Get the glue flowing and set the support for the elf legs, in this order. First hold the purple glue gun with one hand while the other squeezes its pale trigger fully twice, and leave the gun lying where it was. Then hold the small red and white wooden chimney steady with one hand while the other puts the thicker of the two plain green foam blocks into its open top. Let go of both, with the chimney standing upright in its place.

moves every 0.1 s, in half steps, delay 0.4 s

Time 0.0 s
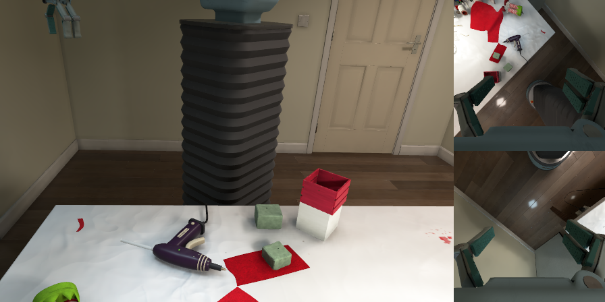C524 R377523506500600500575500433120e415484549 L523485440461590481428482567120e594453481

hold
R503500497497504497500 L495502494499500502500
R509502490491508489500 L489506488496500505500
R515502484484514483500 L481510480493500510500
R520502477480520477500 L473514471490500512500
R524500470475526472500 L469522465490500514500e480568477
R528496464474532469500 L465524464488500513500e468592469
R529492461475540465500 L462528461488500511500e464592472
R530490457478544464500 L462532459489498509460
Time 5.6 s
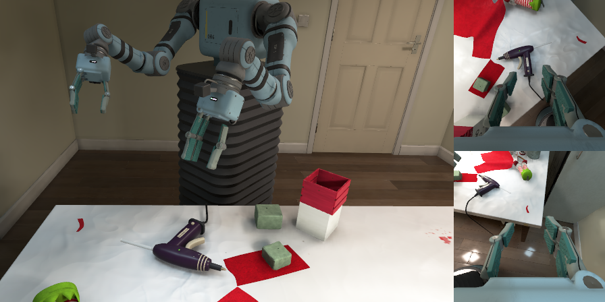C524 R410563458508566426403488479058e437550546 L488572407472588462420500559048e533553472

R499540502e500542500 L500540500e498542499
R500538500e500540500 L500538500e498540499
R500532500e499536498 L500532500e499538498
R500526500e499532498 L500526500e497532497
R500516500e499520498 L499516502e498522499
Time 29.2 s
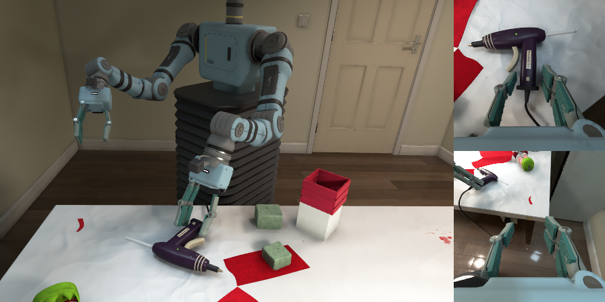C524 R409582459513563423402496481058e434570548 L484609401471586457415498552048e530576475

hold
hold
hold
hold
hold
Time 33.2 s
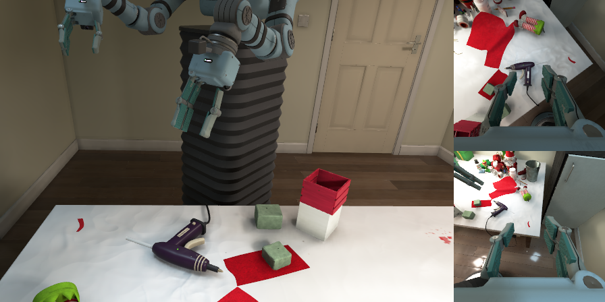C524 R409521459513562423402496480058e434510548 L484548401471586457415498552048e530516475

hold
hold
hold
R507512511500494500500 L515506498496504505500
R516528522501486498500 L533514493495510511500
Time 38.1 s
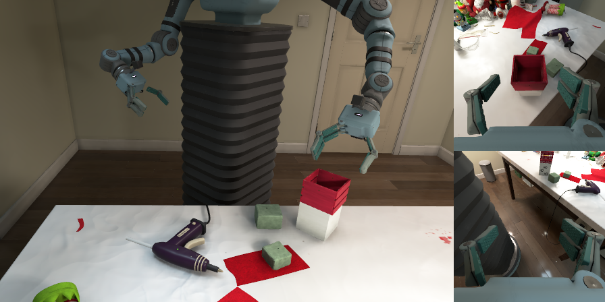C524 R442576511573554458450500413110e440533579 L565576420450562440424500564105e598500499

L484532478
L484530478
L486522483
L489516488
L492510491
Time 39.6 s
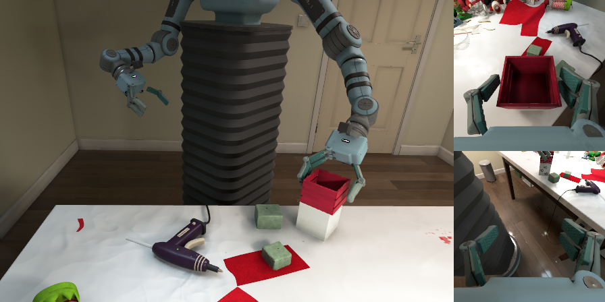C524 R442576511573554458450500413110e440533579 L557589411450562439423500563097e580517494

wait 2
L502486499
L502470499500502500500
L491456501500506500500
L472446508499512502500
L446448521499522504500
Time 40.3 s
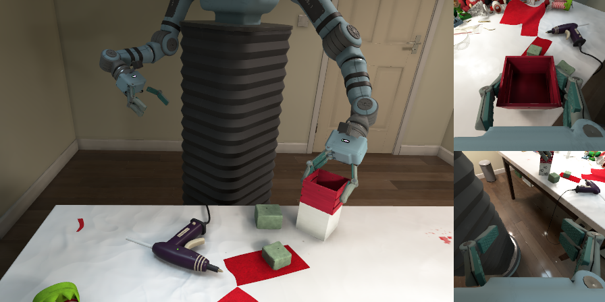C524 R442576511573554458450500413110e440533579 L558588411451562439422500563080e581516494

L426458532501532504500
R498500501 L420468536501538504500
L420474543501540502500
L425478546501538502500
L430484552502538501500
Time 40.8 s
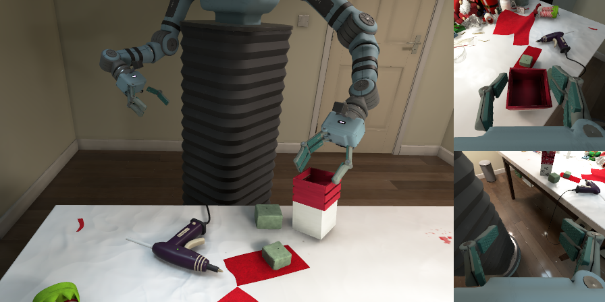C524 R442576511573554458450500413110e440533579 L548576415442562447432500574081e591508495

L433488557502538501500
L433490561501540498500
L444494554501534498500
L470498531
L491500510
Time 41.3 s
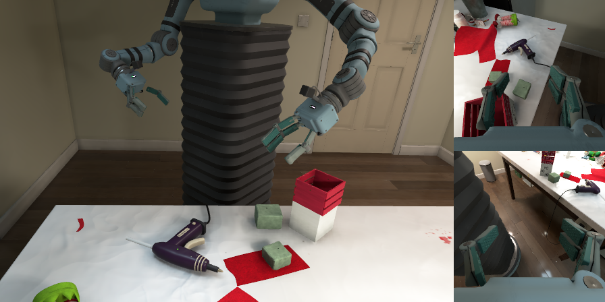C524 R442576511573554458450500413110e440533579 L528571427428562469461500592070e590507494

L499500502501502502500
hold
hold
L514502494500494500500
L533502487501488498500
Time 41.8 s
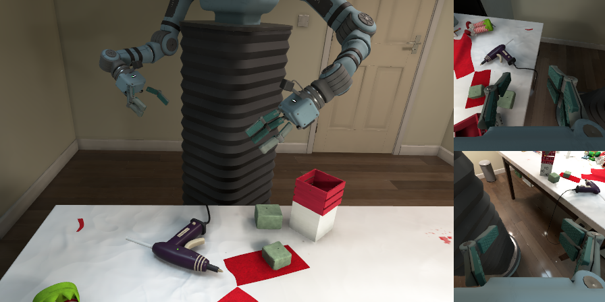C524 R442576511573554458450500413110e440533579 L521570434424562480475500597070e589509495

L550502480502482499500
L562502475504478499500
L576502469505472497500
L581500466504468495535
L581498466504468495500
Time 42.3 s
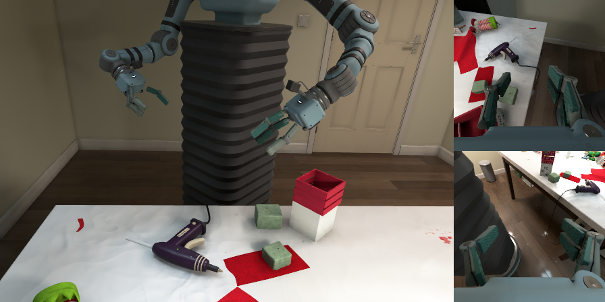C524 R442576511573554458450500413110e440533579 L527571432426563475467499595070e592506494

L578500469504470495500
L568504475502472494500
L561506477500476494500
L551506482497480495500
L541506488497484495500
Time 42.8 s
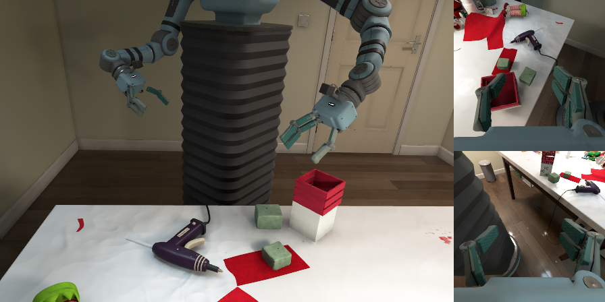C524 R442576511573554458450500413110e440533579 L548570423437566460443496582104e597496493

L530506492499488496500
L523506494499490496500
hold
L504500499
hold
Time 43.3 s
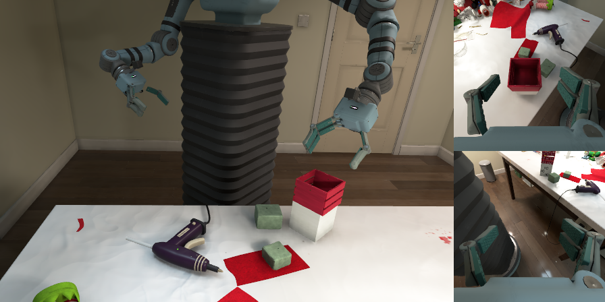C524 R442576511573554458450500413110e440533579 L561572419447569450430499572105e599494493

hold
L496504499
L495508496
L494512494499500502500
L490518491499502502500
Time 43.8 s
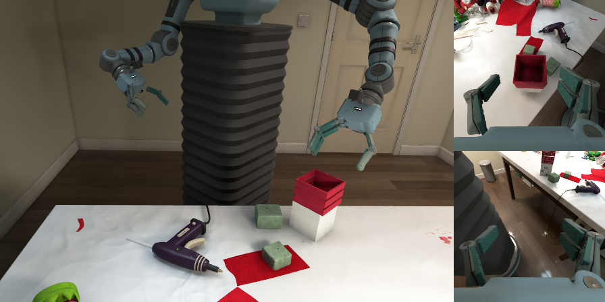C524 R442576511573554458450500413110e440533579 L563572419449569448428500570105e599493494

L485530487
L482538482500502500500
L479540481501502498500
L479538481501502498500
L482532484
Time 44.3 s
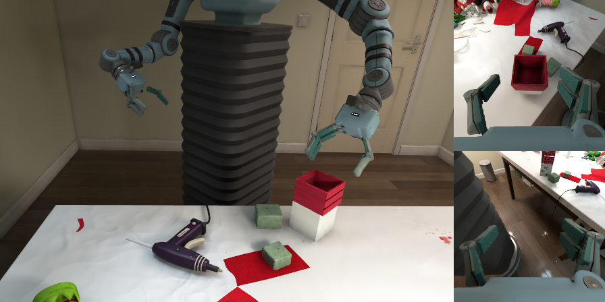C524 R442576511573554458450500413110e440533579 L560577416448568449430500571105e594503495

L485524487
L489518488499500498500
L492512491
L495508494500500500500
L497506497
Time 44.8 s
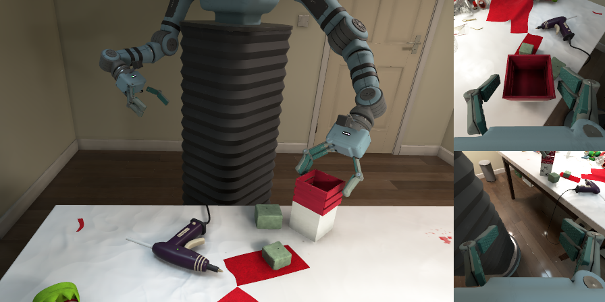C524 R442576511573554458450500413110e440533579 L555586412447568450431499573105e581514491

hold
hold
hold
L500498500500500500465
hold
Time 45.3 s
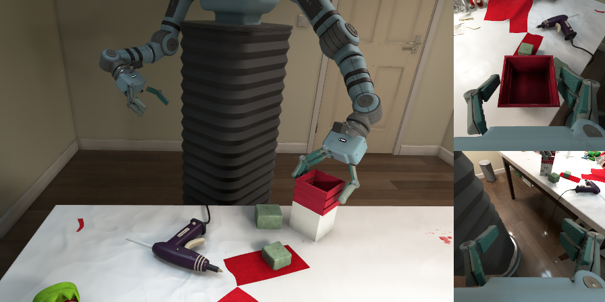C524 R442576511573554458450500413110e440533579 L553589410446568450432499573105e576515488

hold
L500500500
hold
hold
hold
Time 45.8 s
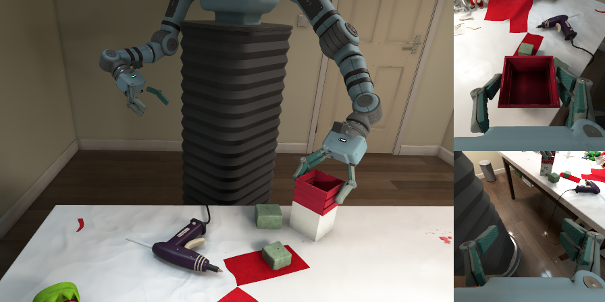C524 R442576511573554458450500413110e440533579 L553588410447568450432500573080e576515488

hold
L502488499
L503474497
L491456501498504499500
L474444509498510499500
L446444525499524502500
L424448537501534504500
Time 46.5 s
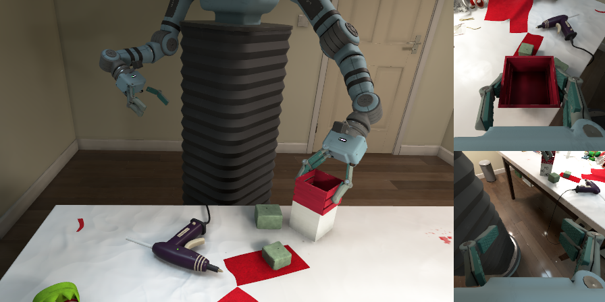C524 R442576511573554458450500413110e440533579 L554587410447569450431500573080e579514489

L416460543501538504500
L416468548501540502500
L423476554502540501500
L425480561502542501500
L427486568500542500500
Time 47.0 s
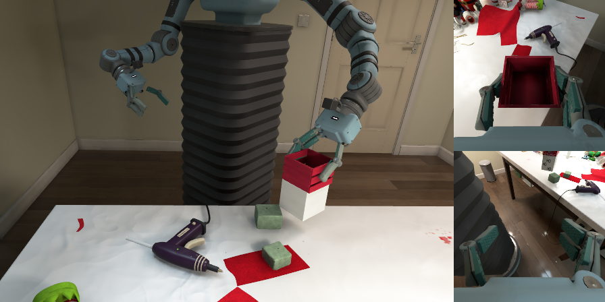C524 R442576511573554458450500413110e440533579 L544575414441569458442501582080e588508491

L428490572500540500500
L426500578502538501500
L425508582502536501500
L423514581502532501500
L423518581501530502500
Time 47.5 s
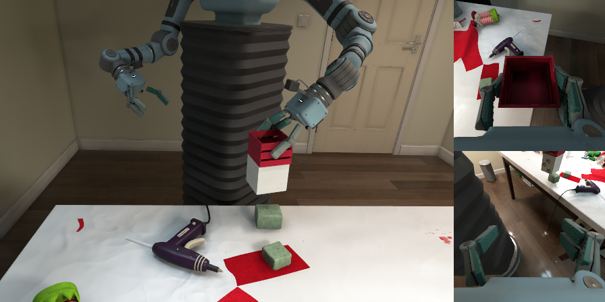C524 R442576511573554458450500413110e440533579 L522569431430570484478501598080e587509491

L421520581501526502500
L421520581501524502500
L421516581503522503500
L422512583503524503500
L424508586502526501500
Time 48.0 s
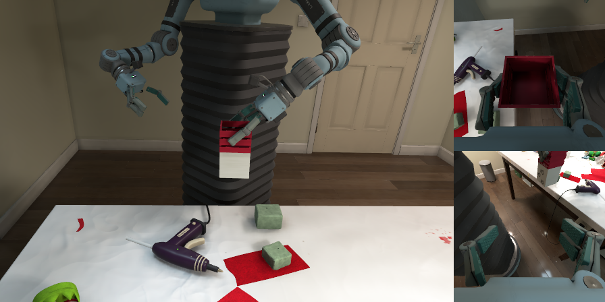C524 R442576511573554458450500413110e440533579 L502573452428570505507501600080e576522498

L430504585500526500500
L433500584500524500500
L438498581502524501500
L447498572502522501500
L452496563502518501500
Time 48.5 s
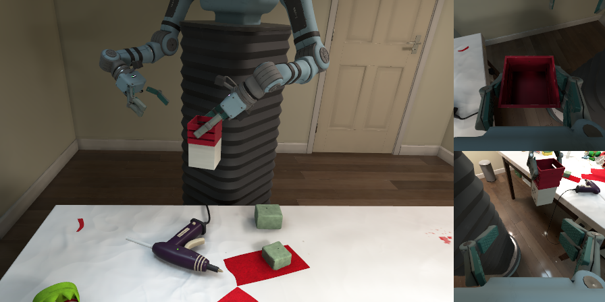C524 R442576511573554458450500413110e440533579 L481577474431569520528500596080e559535509

L460496550502514501500
L468496543502510501500
L476498532502508501500
L483498522
L493498510
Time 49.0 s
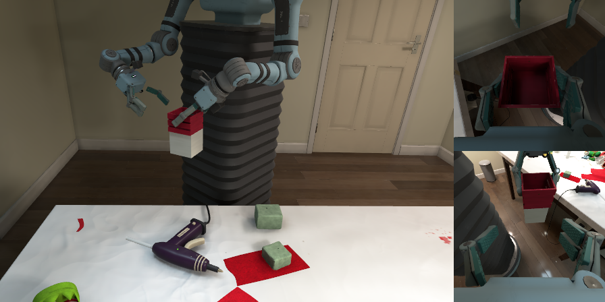C524 R442576511573554458450500413110e440533579 L466577493436570532545500589080e543539520

L499498504
hold
hold
R511510493
R521520486
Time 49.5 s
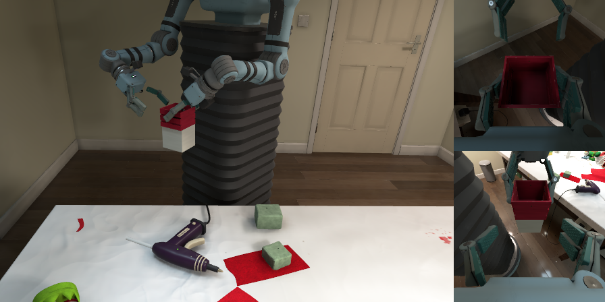C524 R442576511573554458450500413110e440533579 L462577499437569536549499587080e538540523

R529532480498500499500
R534540477
R536544478500500500500
R536546479
R533540481
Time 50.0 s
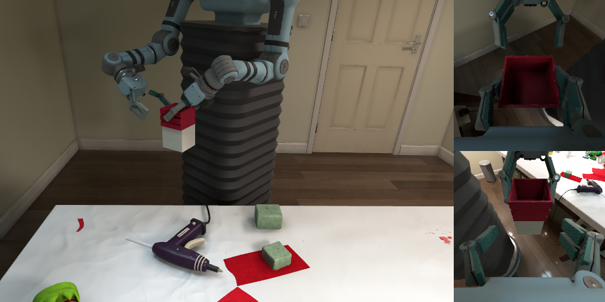C524 R446580508573553458451500413110e442532576 L462577499437569536549499587080e538540523

R528530483
R522520488
R517514491
R512510493
R508508494
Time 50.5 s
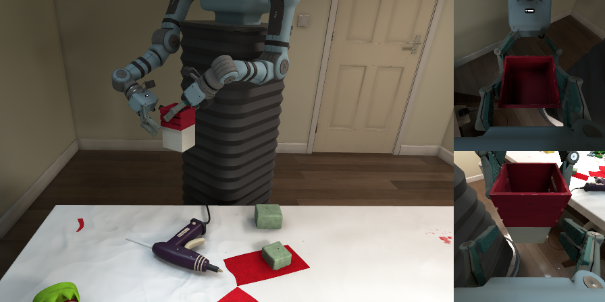C524 R455591503574553458451500413110e443529569 L462577499437569536549499587080e538540524

hold
hold
hold
R500500500500500500460
R500500500500500500460
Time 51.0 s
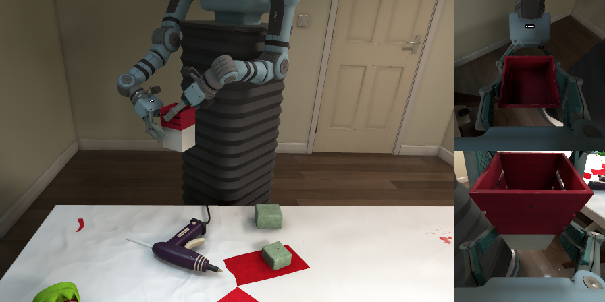C524 R458593501574553458451500413110e443528566 L462577499437569536549499587080e538540523

R500498500500500500460
R500500500500500500471
R500500500
hold
L500500500502500501521
hold
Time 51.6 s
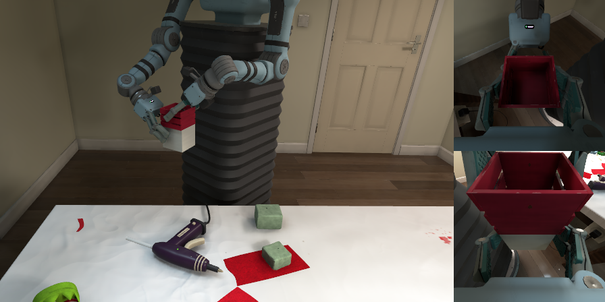C524 R458593501574553458451500413078e443528566 L462577499437569535549500587080e538540524

hold
hold
hold
hold
L507482496
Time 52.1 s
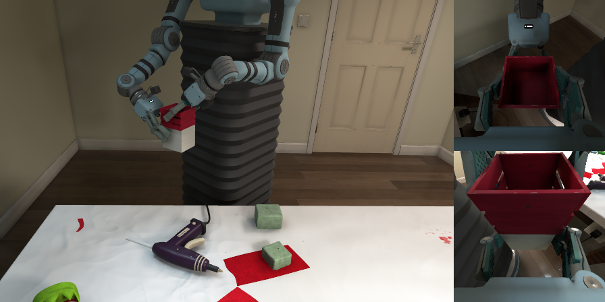C524 R458593501574553458451500413077e443528566 L462577499437569536549500587095e538540523

L516466490501498504500
L527454487507494512500
L533446487513490521500
L538446486521484527500
L541452481526476531500
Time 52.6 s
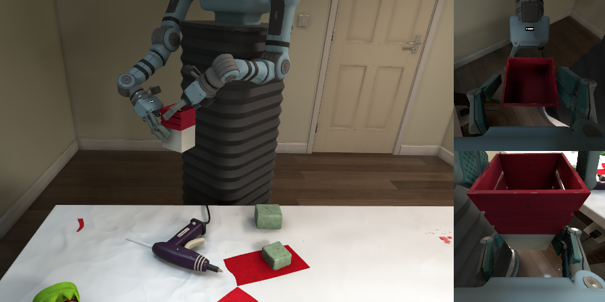C524 R458593501574553458451500413077e443528566 L463573498436568535549500587101e540540522

L543470467529464530500
L544492451527456523500
L546516437519454512500
L548534431513452504500
L550548432506452500500
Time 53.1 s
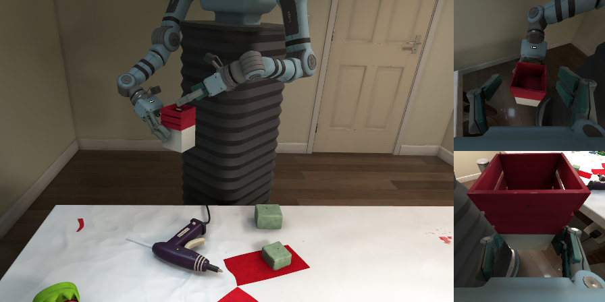C524 R458593501574553458451500413077e443528566 L473561493417546531531492595101e564535517

L554552433501454496478
L556554433498454493500
L557552436495454490500
L559550436492454491500
L563546438492454491500
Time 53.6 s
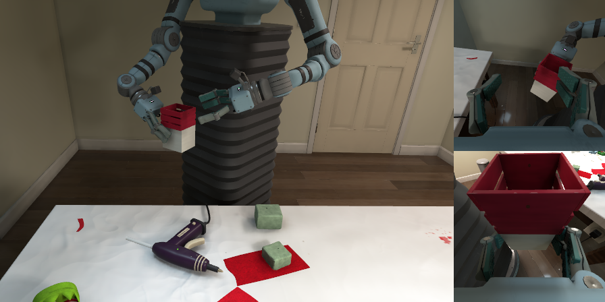C524 R458593501574553458451500413077e443528566 L486570475408540499491482598101e578529517

L560540441492452493500
L557534444491452495500
L551526449493452496500
L546522453495452496500
L535516467498460499500
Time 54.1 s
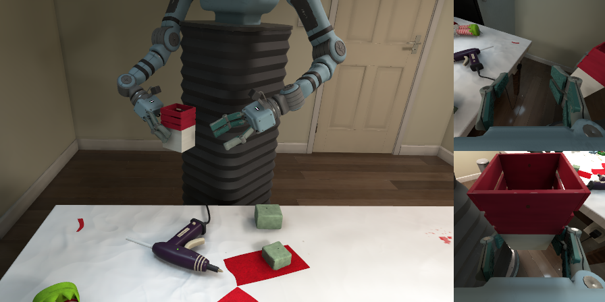C524 R458593501574553458451500413077e443528566 L501582458419544462452488587079e581528521

L524508476498470501500
L518506481498476499500
L517510484501478498500
L518508482502476499500
L525510474507468498500
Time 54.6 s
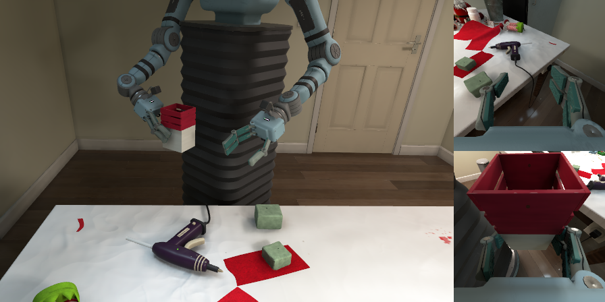C524 R458593501573553458451500413077e443528566 L511586447438543434425491565079e578530526

L529514467511458497500
L531518468514454494500
L529518467517454493500
L524514470519458491500
L521510473522464490500
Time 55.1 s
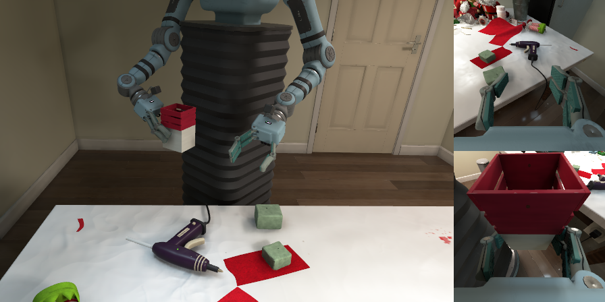C524 R458593501573553458451500413077e443528566 L517589440458547422410489542079e574533527

L517504478520470489500
L515498479518474489500
L512494481516480490500
L511492485513484491500
L510490488509488492500
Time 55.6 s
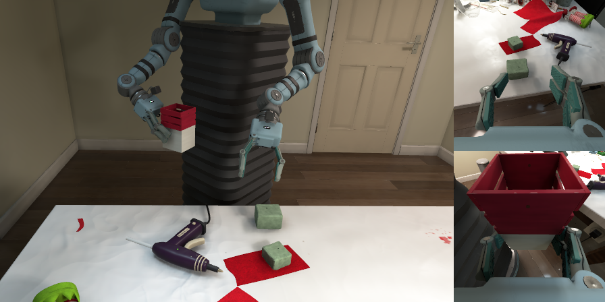C524 R458593501573553458451500413077e443528566 L524592433489562422401493508079e565536521

L507490492506490494500
L504494495
hold
hold
L500512492
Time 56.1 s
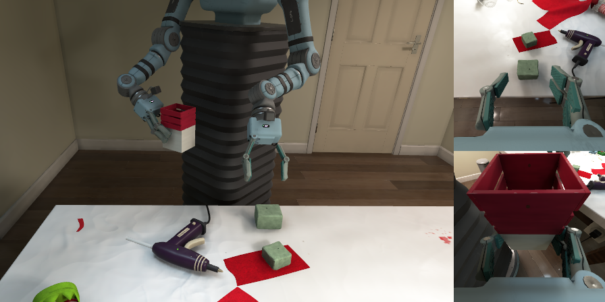C524 R458593501573553458451500413077e443528566 L526590429505570429400500493079e560536515

L501526482502500501500
L503536476
L502540471
L502540471500502500500
L502536473
L503530478
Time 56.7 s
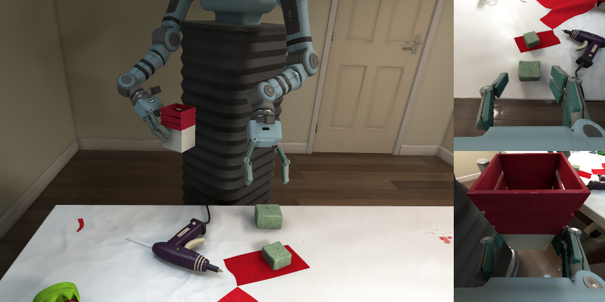C524 R458593501573553458451500413077e443528566 L527594426506571430400500492079e557536512

L501524482
L502516486
L501510490
L500506492
L501506496
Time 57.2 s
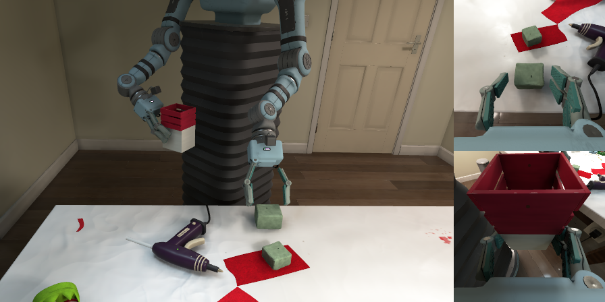C524 R458593501573553458451500413077e443528566 L527604418505571429400501493079e550535505

hold
L500500500
L500500500500500500476
hold
hold
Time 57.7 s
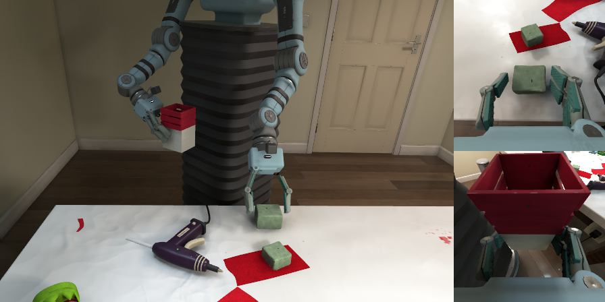C524 R458593501573553458451500413077e443528566 L528607416505571430400500493079e548534502

hold
hold
hold
hold
hold
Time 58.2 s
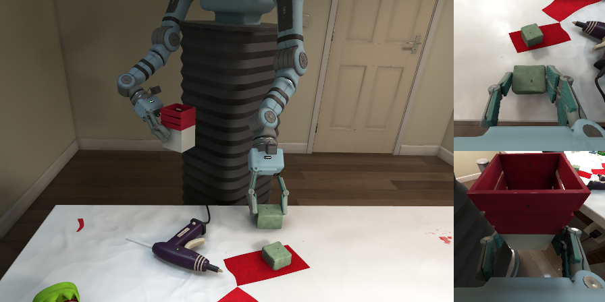C524 R458593501573553458451500413077e443528566 L528607416505571430400500493058e547534502

L501486498
L502470499
L504458501496506501500
L506456508489512501500
L506472514485520502500
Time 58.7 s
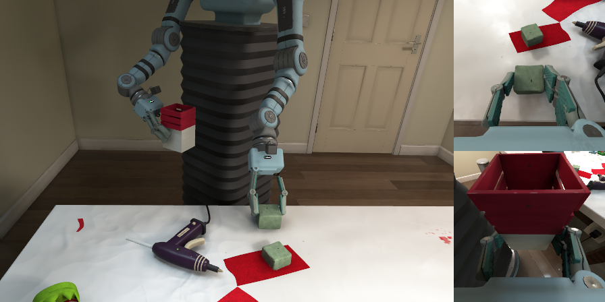C524 R458593501574553458451500413077e443528566 L528606416505571430400500493055e548534503

L504490522480528502500
L500498527480532502500
L497500530482534503500
L492498533484536504500
L488496532488536505500
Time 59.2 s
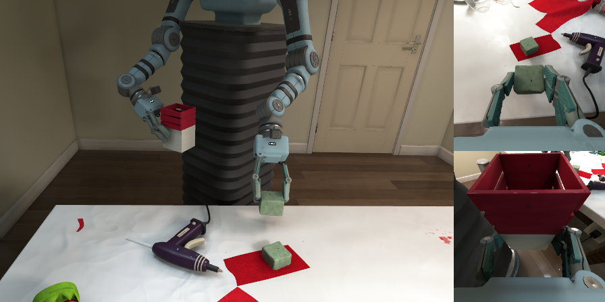C524 R458593501574553458451500413077e443528566 L529598419494564423400499507055e560535509

L484492531490536505500
L482488530492538506500
L481486530494540505500
L479484527496540501500
L478482525498538499500
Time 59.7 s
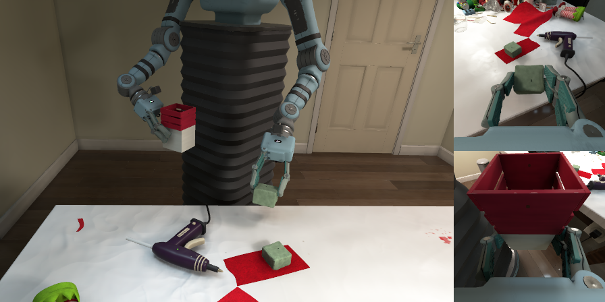C524 R458593501574553458451500413077e443528566 L526597427468553422407499538055e570533516

L478480523501538498500
L478478523503538497500
L478476525503540497500
L478476525504540495500
L476476524504538493500
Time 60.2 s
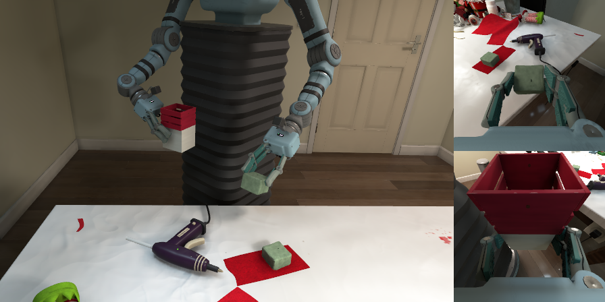C524 R458593501574553458451500413077e443528566 L521593434442550436426500567055e577529514

L475474522507538492500
L473470521507538492500
L468464524507538490500
L459458525507536490500
L448448528505536489500
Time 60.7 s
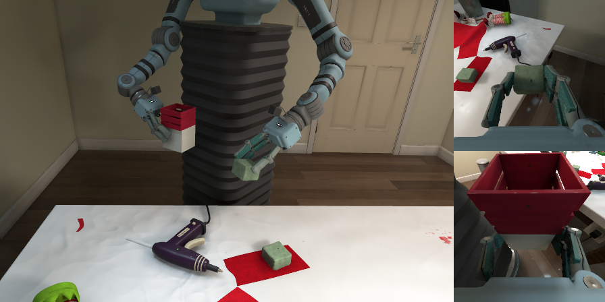C524 R458593501573553458451500413077e443528566 L515586440427556461453501588055e582523508

L436438533505536491500
L430434537504534493500
L426432542502534494500
L425434553499534496500
L427438561499534498500
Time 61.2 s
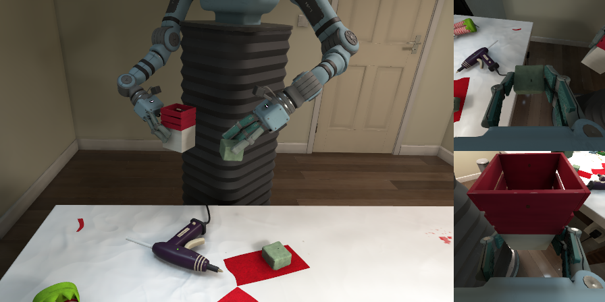C524 R458593501573553458451500413077e443528566 L503574447425565488484499599055e581520500

L432450571499532498500
L436460581499532498500
L440470586499532498500
L444476594499532498500
L451482592499530498500
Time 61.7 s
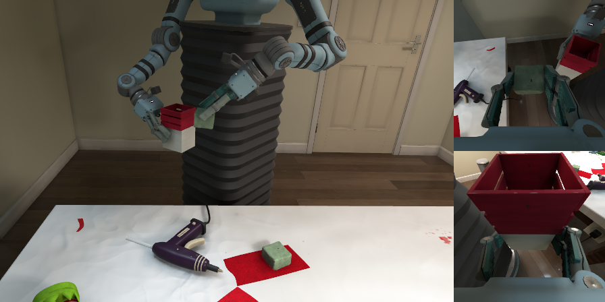C524 R458593501573553458451500413077e443528566 L486559460427568507510501599055e573524497

L456486589501528498500
L463490581502526499500
L471494568502522501500
L477506554502516501500
L486520538502512499500
